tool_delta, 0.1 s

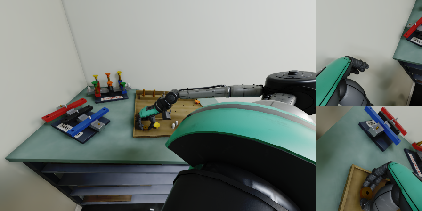R -19 414 376, 0 100 -1, -99 0 12, 22, tips 15 27 124, 24 64 125, 6 64 126, -10 40 66, -21 39 60. L -346 110 -5, 0 100 0, 82 0 -58, 96, tips 15 12 123, 21 -106 124, 4 -106 125, -13 -107 122, -28 -104 102. Base. Head -55 31. Camera 1302, 6 58 81, 99 -11 0

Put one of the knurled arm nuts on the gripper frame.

R500500500500500500483t501515496i499494498m499495497r500500498l501500497 L500500500 B500500500
